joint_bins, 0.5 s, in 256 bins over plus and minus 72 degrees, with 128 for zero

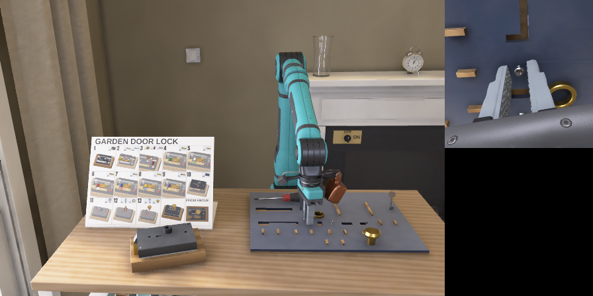R joints -3 -2 115 0 66 -98, 613 33 32, 0 0 -100, -98 -20 0, 20. Camera 1789 -126 681, -94 -9 -33, -8 100 -3

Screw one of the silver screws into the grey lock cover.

128 128 128 128 128 128 0
